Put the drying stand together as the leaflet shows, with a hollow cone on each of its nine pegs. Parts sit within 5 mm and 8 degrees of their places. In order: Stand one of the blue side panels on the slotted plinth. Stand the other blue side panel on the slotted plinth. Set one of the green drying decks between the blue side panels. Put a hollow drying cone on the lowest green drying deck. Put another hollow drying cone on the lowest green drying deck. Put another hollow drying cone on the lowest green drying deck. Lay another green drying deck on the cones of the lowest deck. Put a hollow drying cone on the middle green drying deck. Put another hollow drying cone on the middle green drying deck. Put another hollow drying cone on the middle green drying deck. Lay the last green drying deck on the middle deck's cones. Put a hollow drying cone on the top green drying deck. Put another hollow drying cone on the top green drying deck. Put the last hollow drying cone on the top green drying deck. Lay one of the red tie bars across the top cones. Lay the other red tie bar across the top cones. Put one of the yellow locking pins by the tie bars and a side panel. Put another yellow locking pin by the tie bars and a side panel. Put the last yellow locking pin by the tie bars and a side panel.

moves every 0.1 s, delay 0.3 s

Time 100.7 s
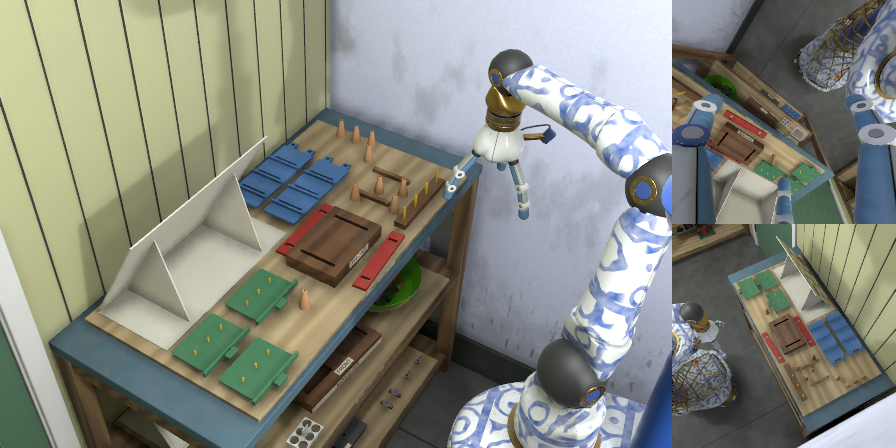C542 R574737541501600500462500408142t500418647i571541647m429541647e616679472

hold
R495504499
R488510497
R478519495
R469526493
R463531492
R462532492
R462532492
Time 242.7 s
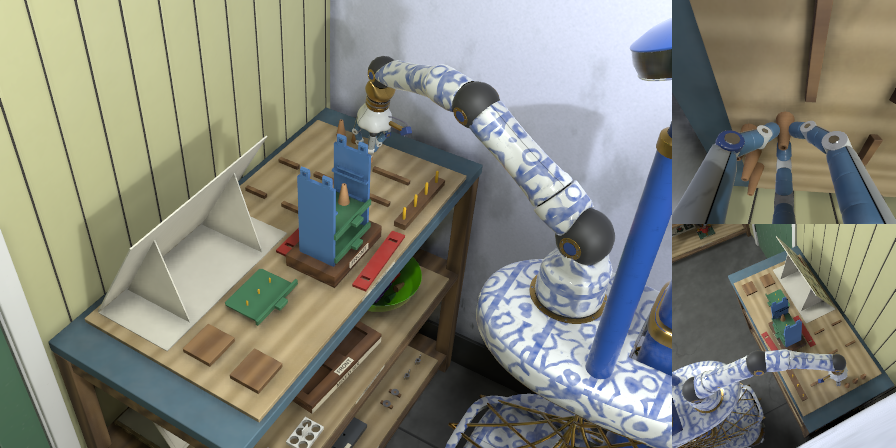C542 R523810671490599513411497454013t500485647i513507648m488507648e573727597

R500492500
R501485498i495497498
R505480490
R509479479
R514481465499500499500
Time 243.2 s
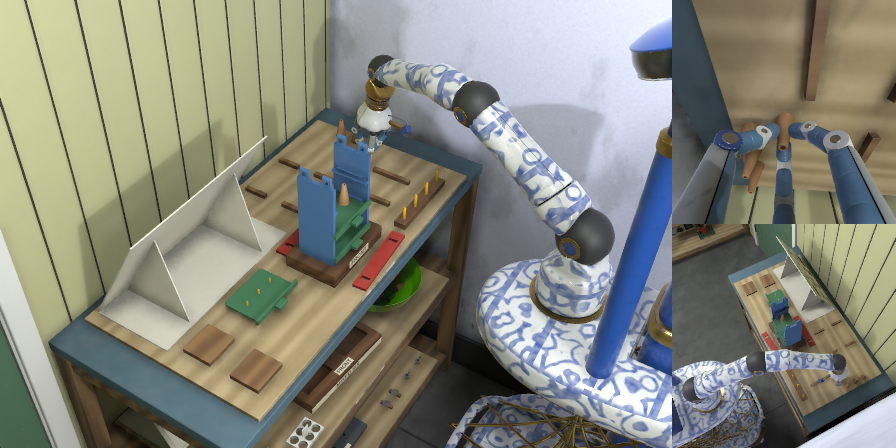C542 R523808671490599513411497454012t500486646i513507646m488507647e573726597

R518485455498500499500i494497497
R520488451498501499500t500505498i493496497m506496497e514462463
R520489450498500498500t500506498
R518489449497500498500i492496496m507496496
R515488448497500498500
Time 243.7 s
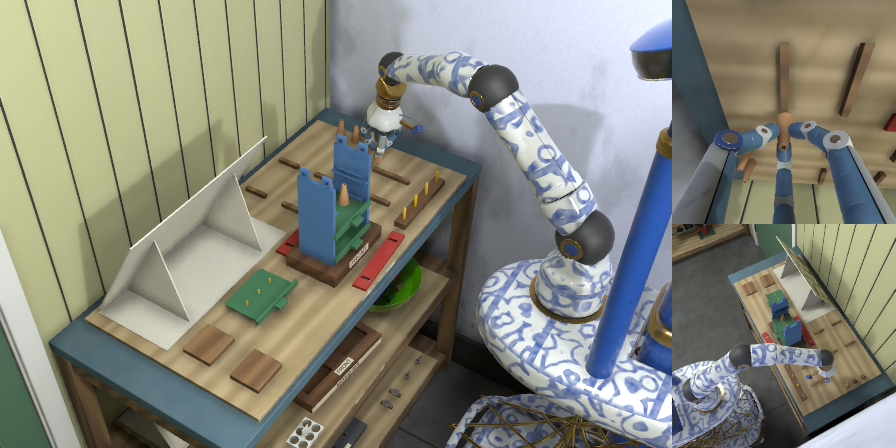C542 R530799655490599512411497454012t500486646i513507647m488507647e578710586

R512487448497500497500i493495496
R509486447497500497500
R507486447497500498500
R506485447497500498500
R502485447497500497500
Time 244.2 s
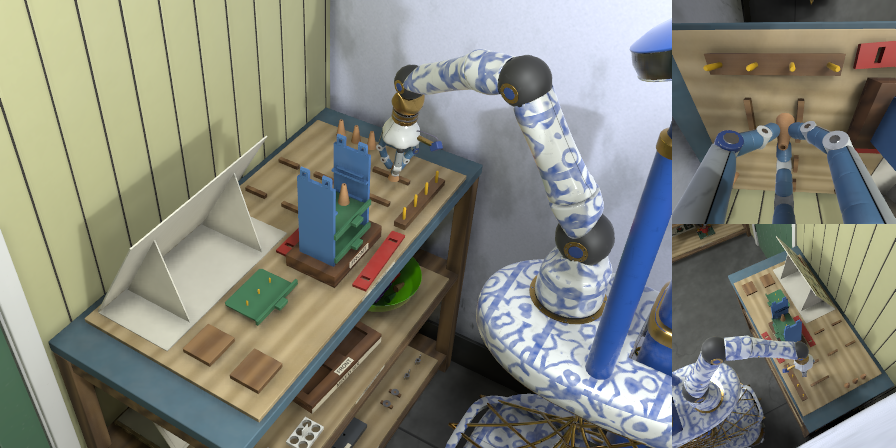C542 R538793629493599510411498454012t500486647i512507647m489507646e587695568

R498484447497500497500
R494484447497500497500
R491484448497500498500
R486483450496500498500
R481483453496500497500
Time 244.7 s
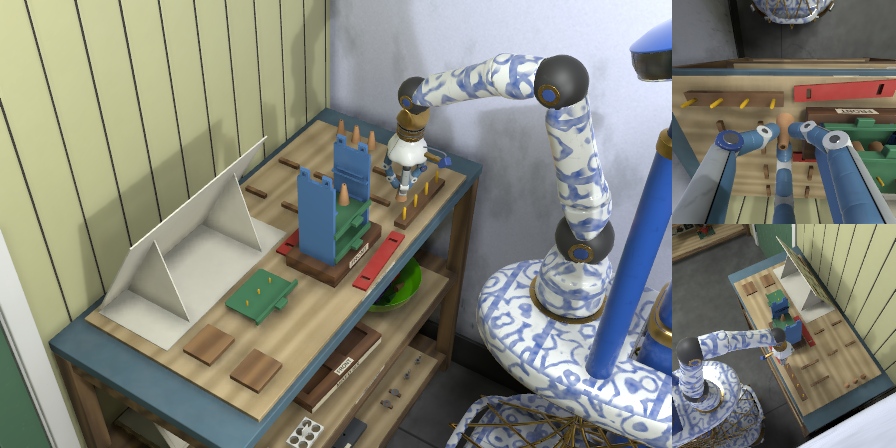C542 R539784599497600506411500455012t500486647i513507647m489507646e601686552

R474483457496500497500t500506497m506496497
R468484462497500498500
R466489478498500499500
R466494495498500499500
R465499510
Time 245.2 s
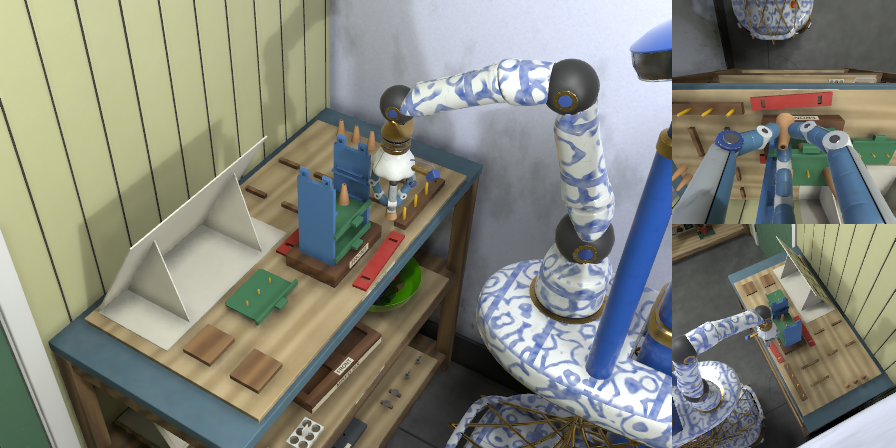C542 R530776577500600501411501455012t500486647i513507647m489507646e602685548

R465502519
R465503523
R467503522e468518508
R473502518
R481502513
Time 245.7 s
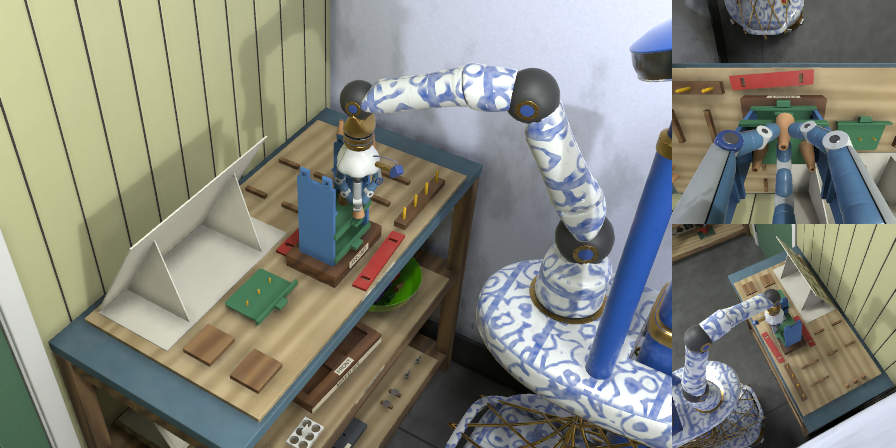C542 R510775579502600499411502455012t500486647i513507647m489507646e583693552

R490501508
hold
hold
hold
hold
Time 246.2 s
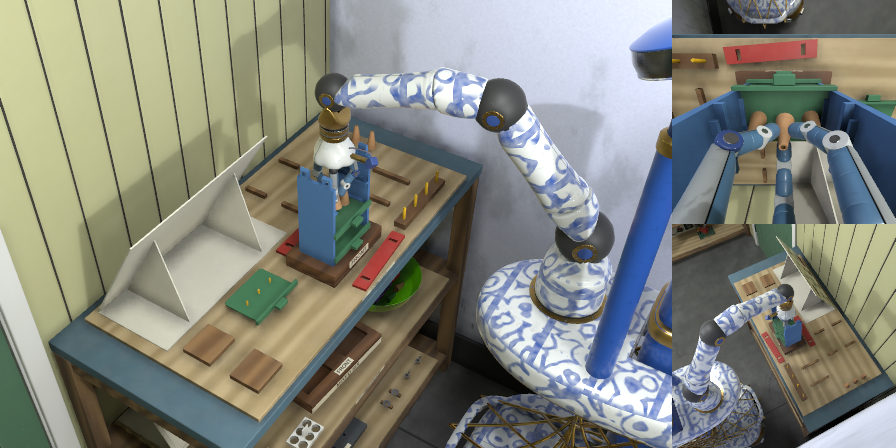C542 R501776585502600499411501455012t500486647i513507647m489507646e574699554

R500500500502500501500
R501500500504500502500
R502500498505500504500
R501500498506500505500
R500502499505500504500
R499504500504500502500
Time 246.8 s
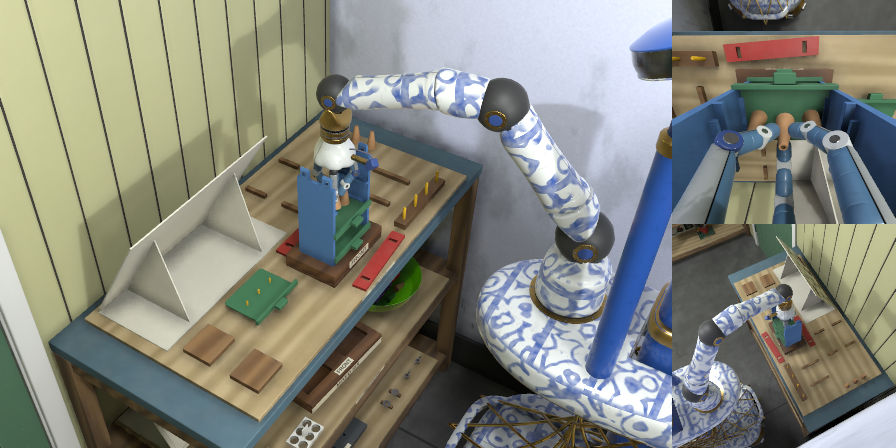C542 R501776585500600502411501455012t500486647i513507647m489507646e575698553

R500506501
R500507500
R500507500
R500506500
Ri492496496m505496498
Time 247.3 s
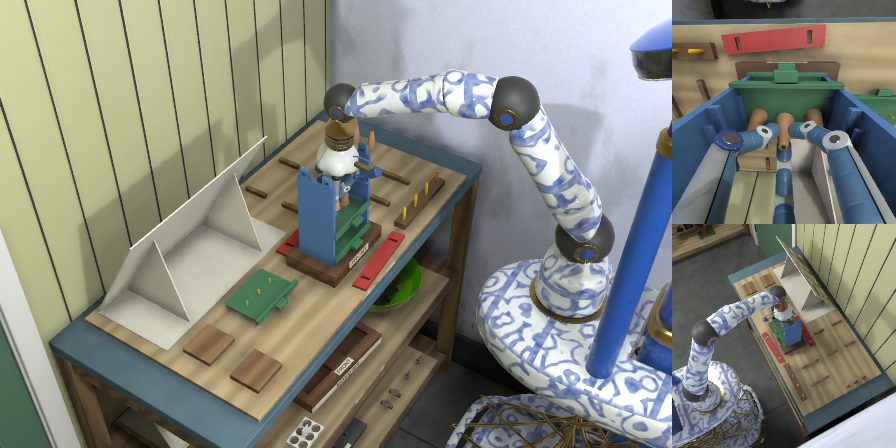C542 R501777585495599510411500455012t500486647i513507647m489507646e578695551

hold
hold
Rt500503498i496497498m503498498
Rt500499500i500499500m501500500
Ri501500500m500501500
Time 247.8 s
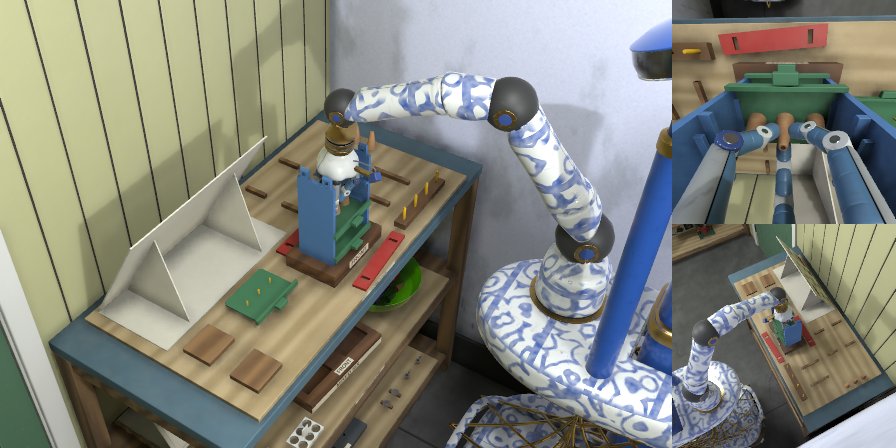C542 R501780585495599510411500455012t500486647i512507647m488507647e578696551

Rt500499500i502501500m499501500
Rt500498500i502501500m498501500
Rt500497500i503501500m497501500
Rm497502500
Ri502501500
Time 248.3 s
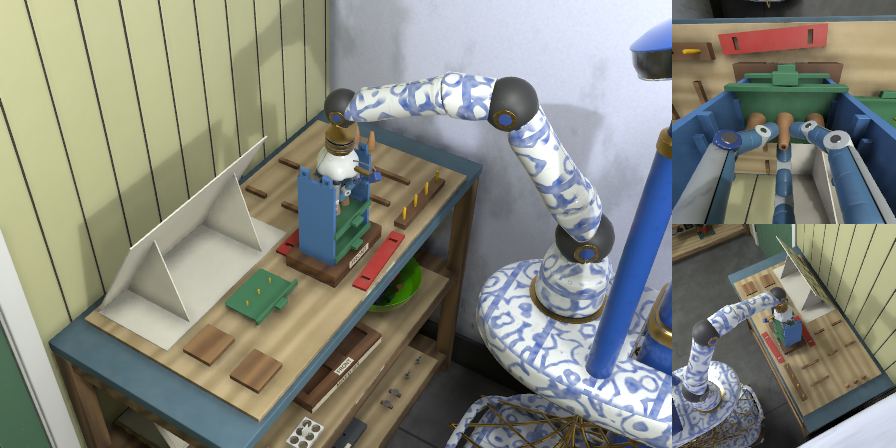C542 R501780585495599510411500455015t500484647i514508647m487507647e578696551

hold
hold
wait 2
R500494500t500495500i504502500m496502500
R501487500t500489500i508505500m491505500
R502479499t500487500i511507500m489507500
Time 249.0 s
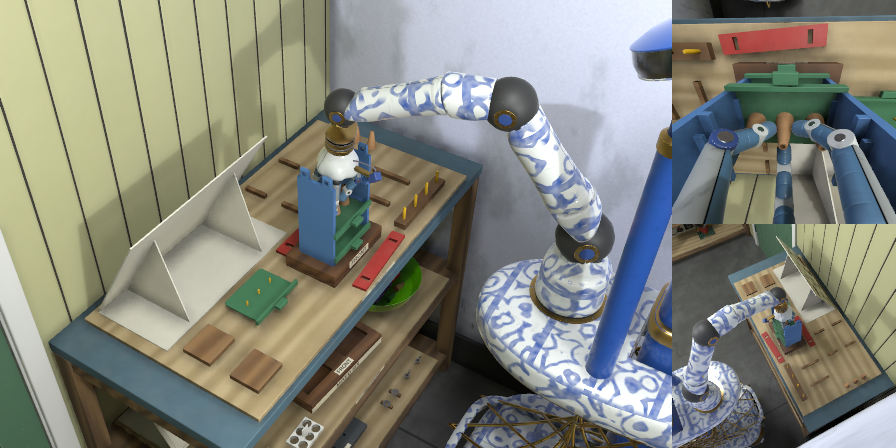C542 R501780585495599510411500455022t500481647i517509647m484509647e578696551

R504475498
R512476492
R521479486
R533486479
R540494474
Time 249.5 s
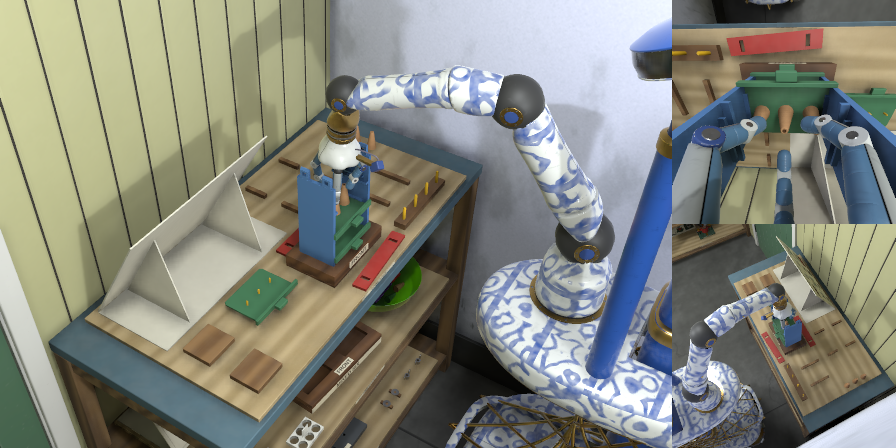C542 R503770584495599510411500455048t500468647i528516647m473516647e582693550

R539499469500500500500
R531503466501500501500
R513509460502500504500
R495515456503500506500
R481519458503499507500
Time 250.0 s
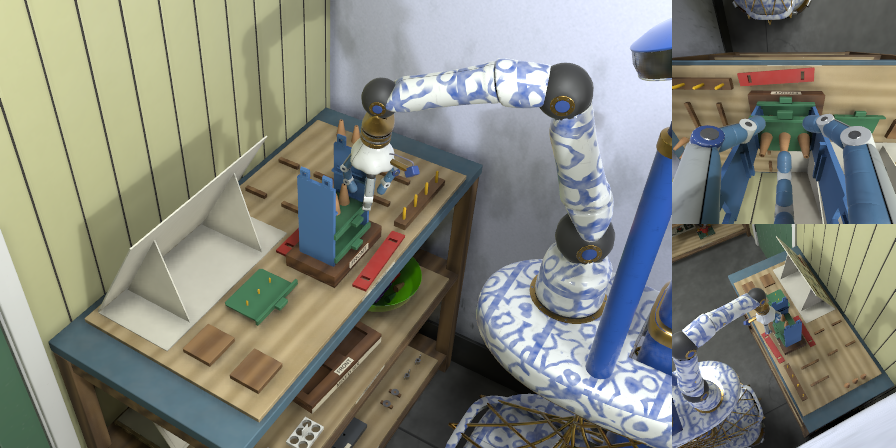C542 R520766572493599510411499455050t500467647i529517647m472517647e599686546

R473522465503499507500
R465525476503500507500
R458527483503500507500
R456528488502500507500
R455528489502499507500
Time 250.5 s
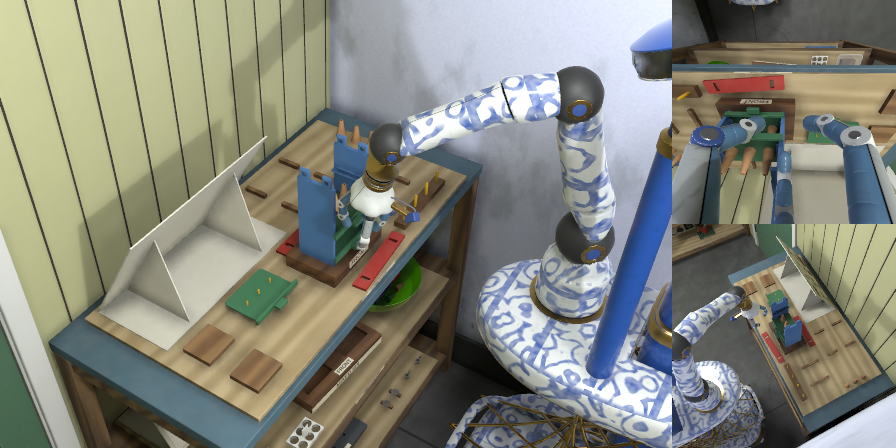C542 R513776552482597516412492454050t500467647i529517647m472517647e602685541

R454528490503499507500
R455528490503500507500
R455528490503500508500e465525483
R456528490503499508500
R463522492502499506500
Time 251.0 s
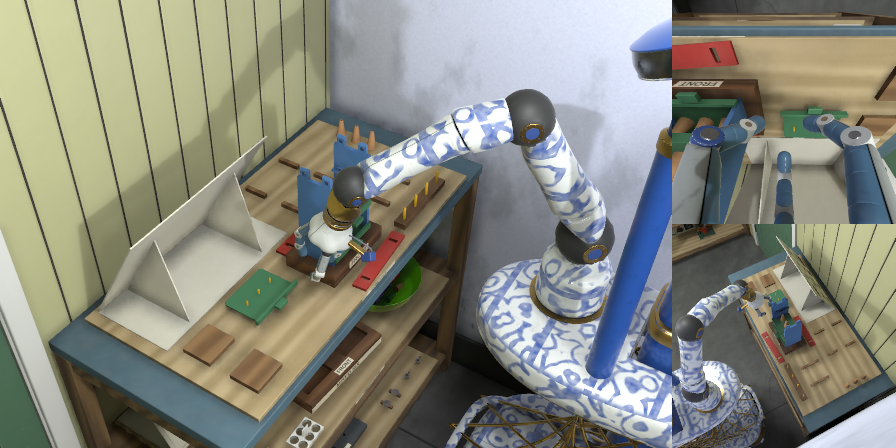C542 R490790546473594521413485453050t500467647i529517647m472517647e582693536

R473516495502500505500
R486508498501500503500
hold
hold
R500500501
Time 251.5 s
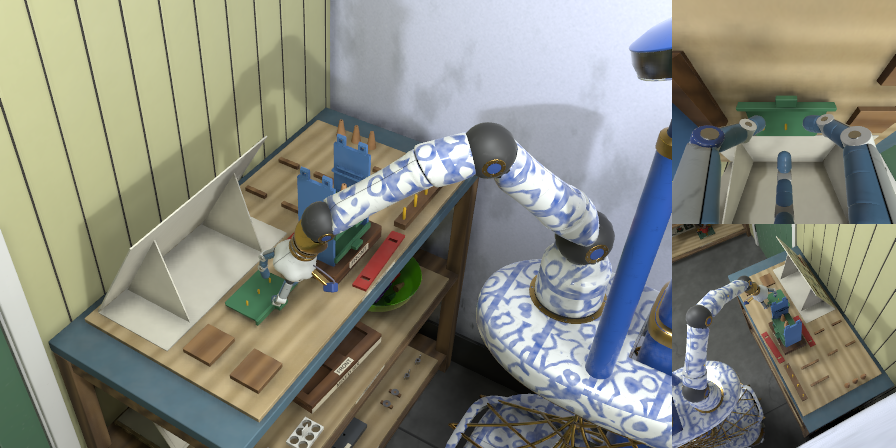C542 R472802542464590525415479452050t500467647i529517647m472517647e567705530

hold
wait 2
R500505501
R500510501
R500517501
R499520500
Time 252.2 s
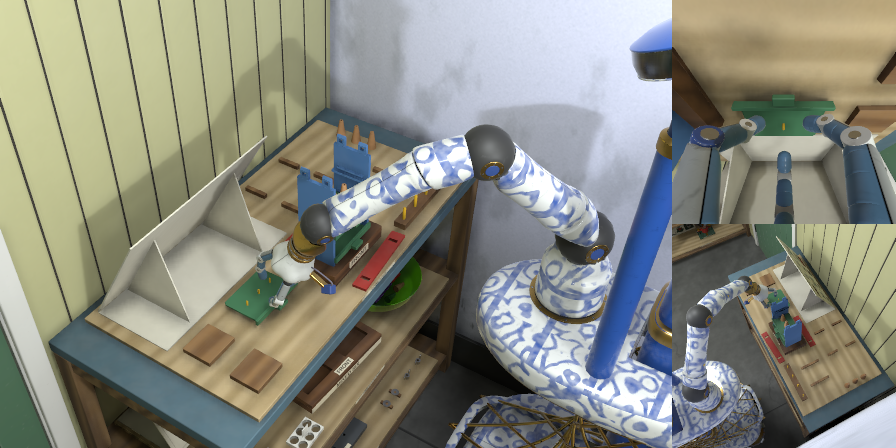C542 R471802542463590525415479452050t500467647i529517647m472517647e566706529

R499518500
R500514500
R501509500
R500506500
R500504501
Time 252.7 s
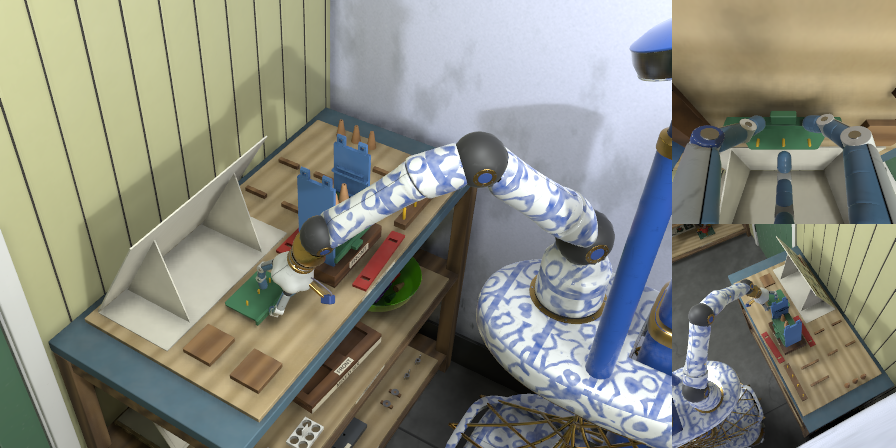C542 R471810542464590525415479452050t500467647i529517647m472517647e563709528

hold
hold
R500499500
Rt500503500i497498500m504497500
Rt500505500i495497500m505496500
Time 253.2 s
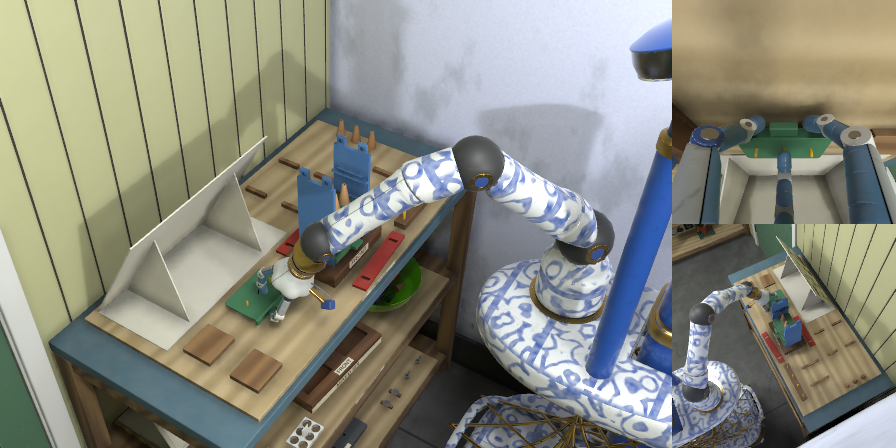C542 R471813542463590525415479452050t500467647i529517647m472517647e562711528

Rt500505500i495497500m505496500
Rt500505500i495497500m506497500
Rt500505500i494497500m506497500
Rt500505500i494497499m506497499
Rt500501500i498499499m506496499
Rm505497499
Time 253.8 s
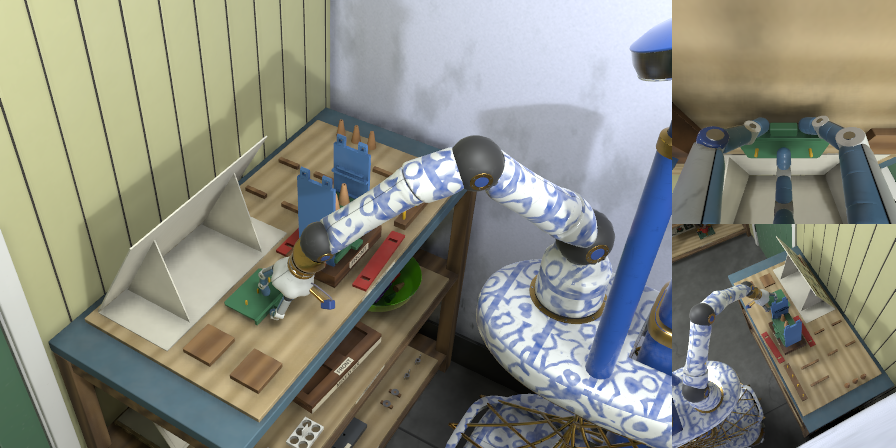C542 R471813542463590525415479452037t500473647i524514647m478513647e562711528

Rm505497500
Rm504498500
Rm504498500
Rm505497500
hold
